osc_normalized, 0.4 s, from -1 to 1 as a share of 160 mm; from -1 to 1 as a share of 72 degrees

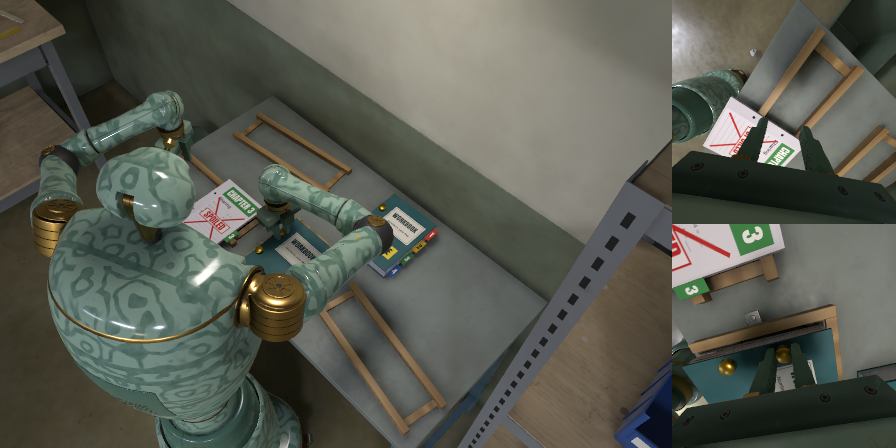R 420 -60 65, 0 0 -100, 90 -44 0, 21. L 484 269 141, 0 0 -100, 100 0 0, 44. Base. Camera -377 -526 1353, 55 21 -81, 37 -93 1

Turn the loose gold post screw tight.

[0.002, 0.000, 0.000, 0.002, -0.004, -0.664, 1.00, 0.000, 0.000, 0.000, 0.000, 0.000, 0.000, 0.19, 0.000, 0.000, 0.000]
